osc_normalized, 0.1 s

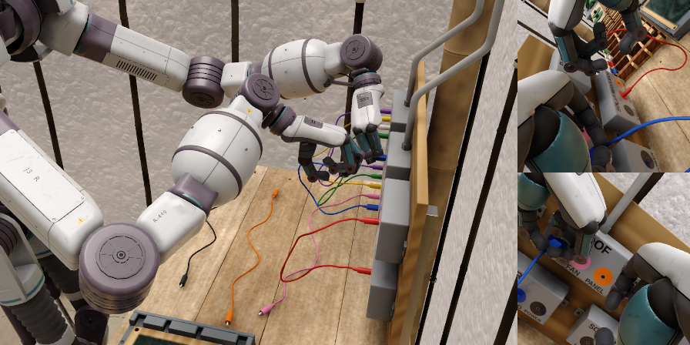R 726 -81 269, 30 -11 -95, 94 -16 31, 12, tips 24 35 133, 26 82 135, 9 54 92. L 826 18 260, 31 -15 -94, 17 98 -10, 0, tips 26 -45 132, 28 -65 134, 9 -55 83. Base. Camera 571 -1039 872, -1 85 -52, 100 2 0

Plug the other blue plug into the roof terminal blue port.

[0.001, 0.000, -0.007, 0.000, 0.000, 0.000, 0.80, 0.000, 0.000, 0.000, 0.000, 0.000, 0.000, 0.000, 0.000, 0.000, 0.002, 0.007, 0.001, 0.000, 0.000, 0.000, 1.00, 0.001, -0.007, -0.006, 0.002, 0.007, -0.006, 0.000, -0.006, -0.013, 0.000, 0.000, 0.000]
